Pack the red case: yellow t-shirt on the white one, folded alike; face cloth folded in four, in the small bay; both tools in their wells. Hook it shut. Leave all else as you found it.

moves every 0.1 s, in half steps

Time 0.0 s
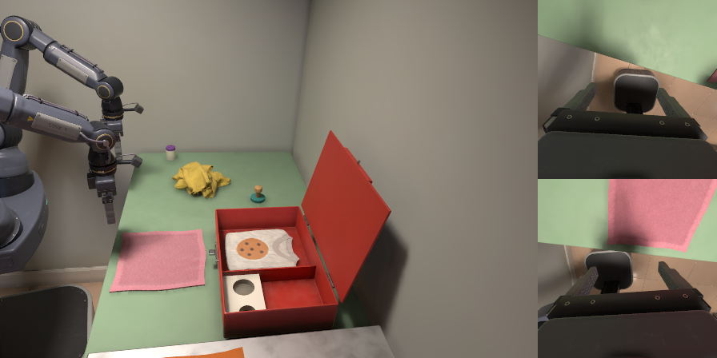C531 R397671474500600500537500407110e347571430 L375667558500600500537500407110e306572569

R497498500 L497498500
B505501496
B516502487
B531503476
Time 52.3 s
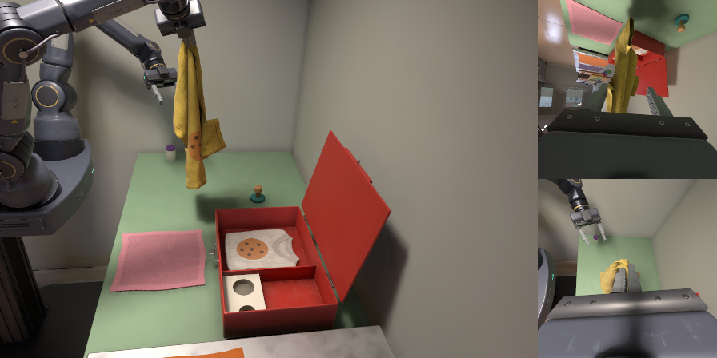C531 R451559517511569572595472512003e380544437 L425618564550550429582500557070e337540586

hold
hold
hold
hold
L509500468495508496497
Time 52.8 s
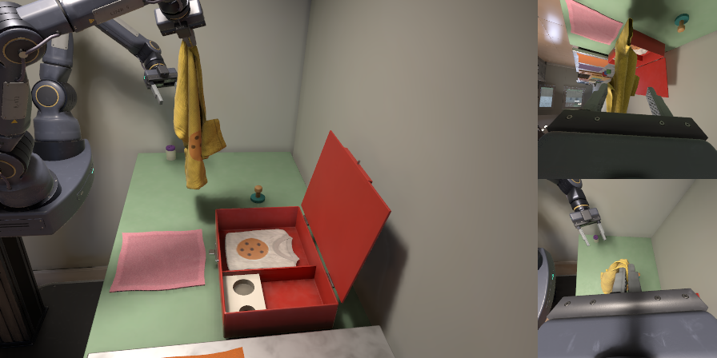C531 R451559517511569572595472512003e380544437 L425618564550550429582500557070e337540586

L516502438490516494500
L522502424487518494500
L521500426488516492500
L520500428487516491493
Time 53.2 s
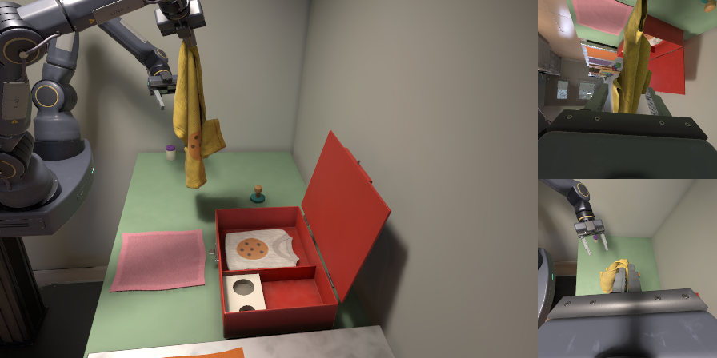C531 R451559517511569572595472512003e380544437 L429618551543543421588501548067e347541586

L520500428487518491489
L520502428487518494500
L517502433488516495500
L509500458493510496500
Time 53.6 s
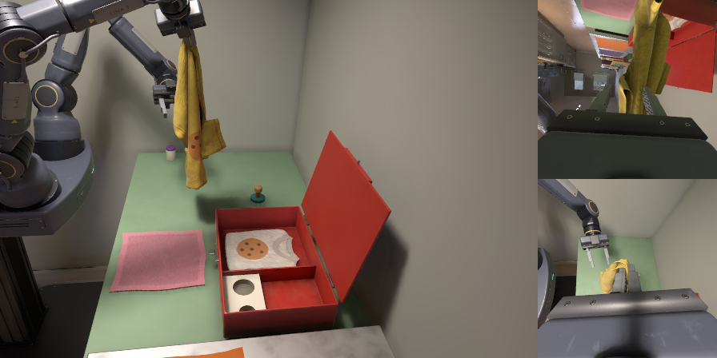C531 R451559517511569572595472512003e380544437 L434619534533532411594501535056e358545585

hold
L497498500
hold
hold
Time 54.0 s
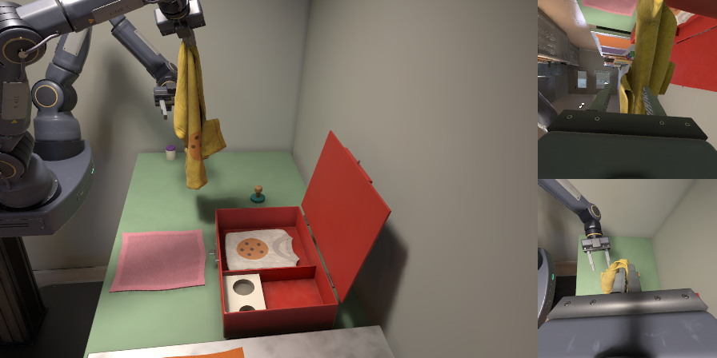C531 R450559517511569572595472512003e380544437 L434619532532530410594500534056e360545585

hold
hold
L499500502
hold
hold
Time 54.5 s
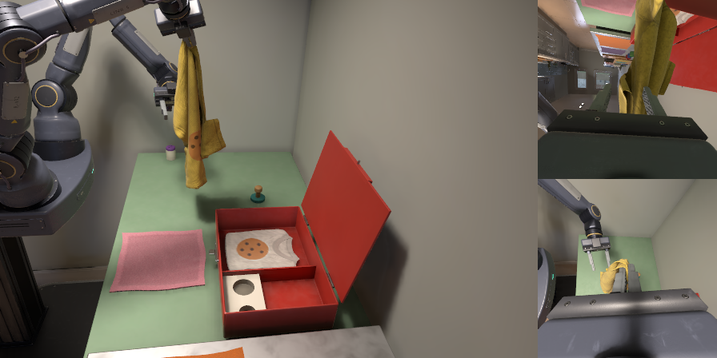C531 R451559517511569572595472512003e380544437 L435619533532530410594500534056e360545585

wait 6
L501506493500500500495
L503514487500500500490
L505518485
L503516487
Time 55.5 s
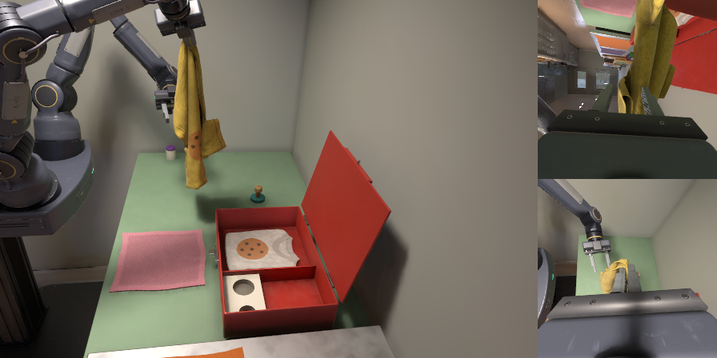C531 R451559517511569572595472512003e380544437 L436622531532530410594500534046e363547585

L502510491
hold
hold
hold
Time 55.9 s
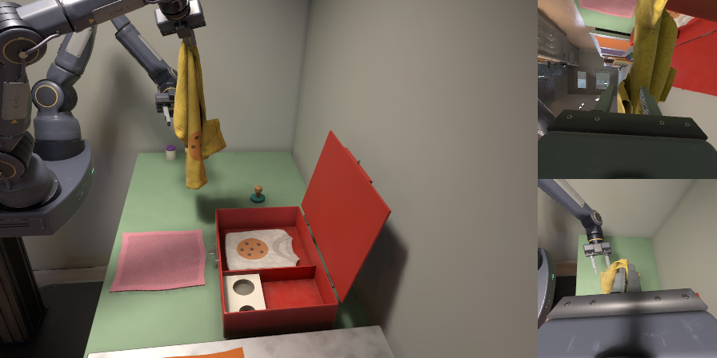C531 R451559517511569572595472512003e380544437 L436623530532530410594500534046e364547584

hold
hold
L504498480
L510498461
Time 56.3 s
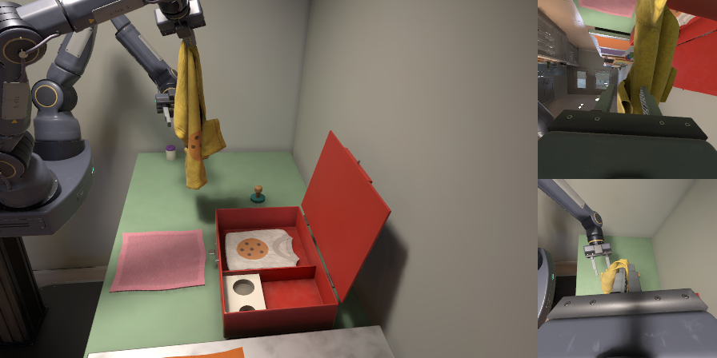C531 R451559517511569572595472512003e380544437 L437623528532530410594500534046e365547584

L512498452
L512496455e515500479
L506498471
L501498490
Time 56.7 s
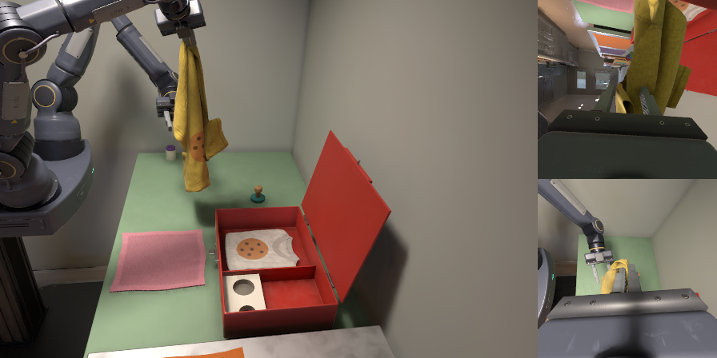C531 R451559517511569572595472512003e380544437 L439623519532531410594500534046e367547580

L497498500
L497498500500500500491
hold
hold
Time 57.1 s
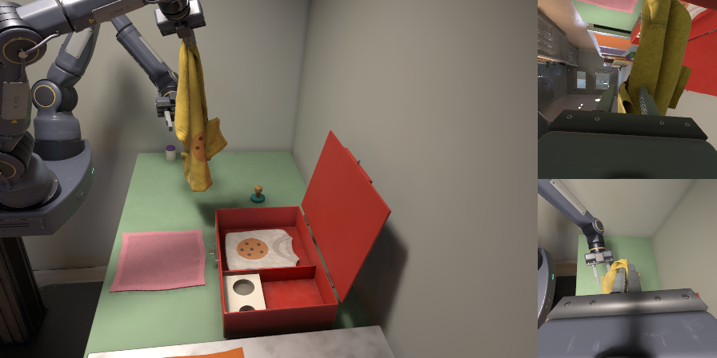C531 R451559517511569572595472512003e380544437 L439623519532531410594500534042e367547580

hold
L497498500500500497491
hold
L497498500500500500500
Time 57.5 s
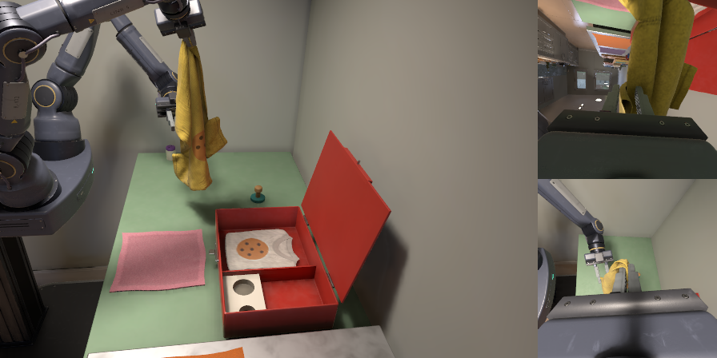C531 R451559517511569572595472512003e380544437 L439623519533530410594499534028e367547581

hold
hold
hold
hold
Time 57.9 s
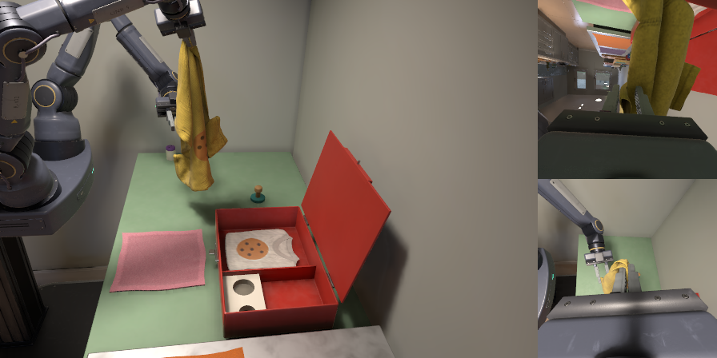C531 R451559517511569572595472512003e380544437 L439623519532530410594500534028e367547581

hold
hold
hold
hold
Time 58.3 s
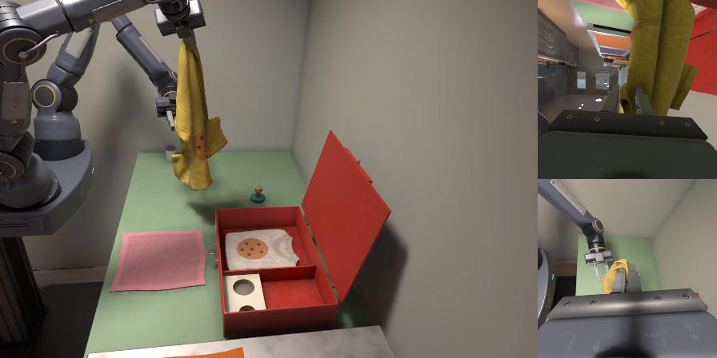C531 R451559517511569572595472512003e380544437 L439623519532530410594500534028e367547581

hold
hold
hold
hold
hold
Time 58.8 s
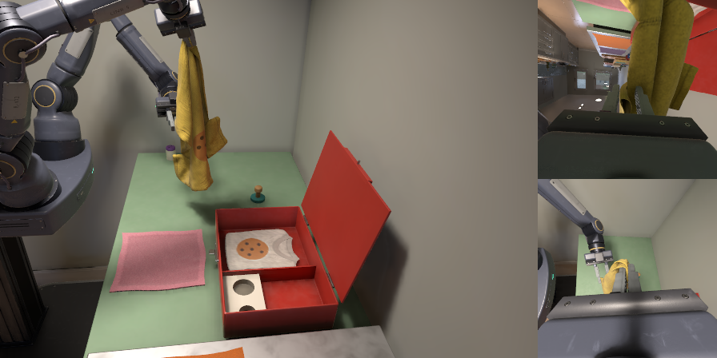C531 R451559517511569572595472512003e380544437 L439623519532530410594500534028e367547581

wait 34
L497498500500500500490
hold
hold
hold
hold
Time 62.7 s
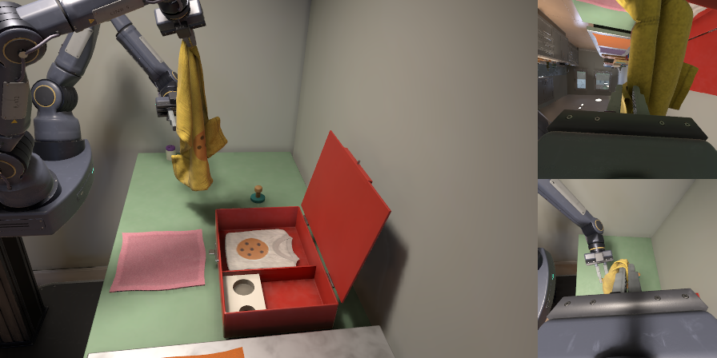C531 R451559517511569572595472512003e380544437 L439623519532530410594500534018e367547581

hold
L500500500500500500491
hold
hold
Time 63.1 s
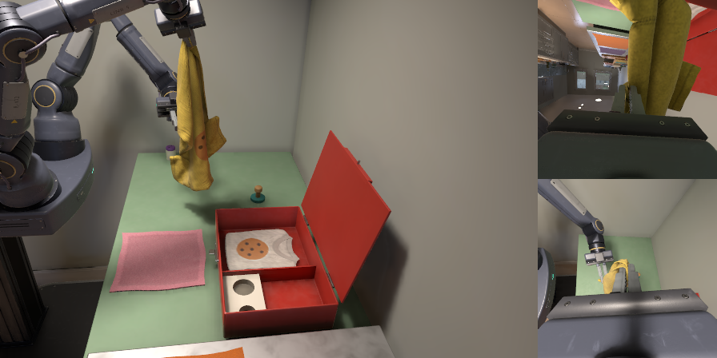C531 R451559517511569572595472512003e380544437 L439623519532530410594500534008e367548581

hold
L496498499500500500495
hold
L497498500
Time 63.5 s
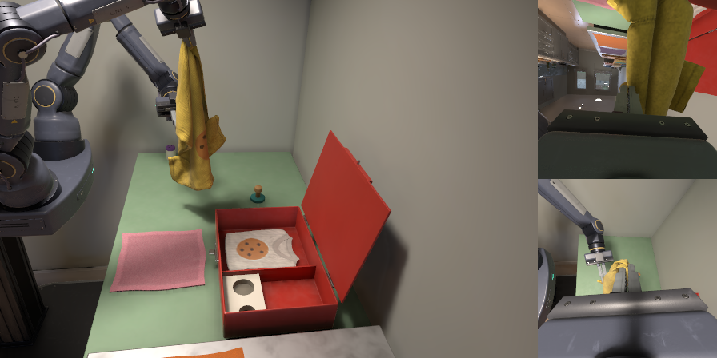C531 R451559517511569572595472512003e380544437 L439623519532530410594500534002e367547581

hold
hold
hold
hold
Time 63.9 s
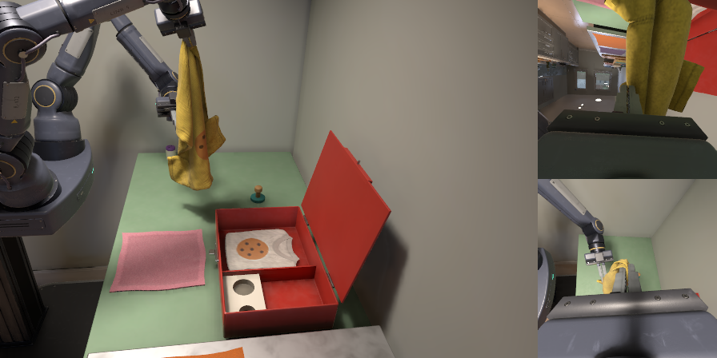C531 R451559517511569572595472512003e380544437 L439623519532530410594500534002e367547581

hold
hold
hold
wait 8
R495502493497500503500 L496490526510502503500
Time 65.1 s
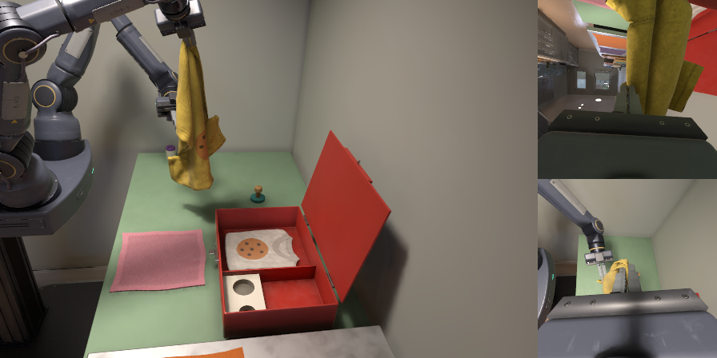C531 R451559517511569571595472512003e380544437 L439623520532531411594500534002e367547581

R495506488493500505500 L493480552520504507500
R495508488490500505500 L489476562525504508500
R495510488490500505500 L489478562526504506500
R496510486492500506500 L491478563525504508500
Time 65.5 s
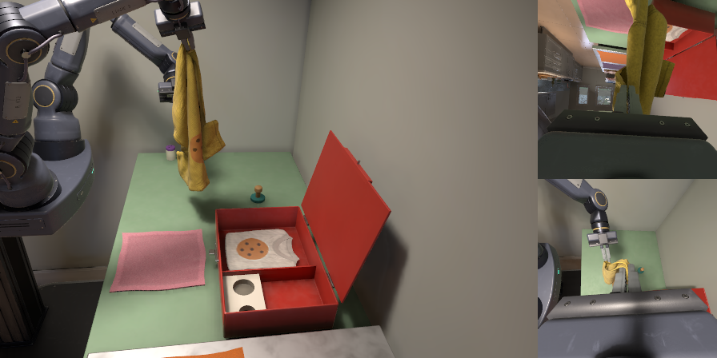C531 R450561514508574567596477514003e381544438 L438618533527549417595499531002e359543581

R496510486492500506500 L492476562525506508500
R494512492489500504500 L490474558525506508500
R491514498486500504500 L489470556523504507500
R492516501486502504500 L490468555523504507500
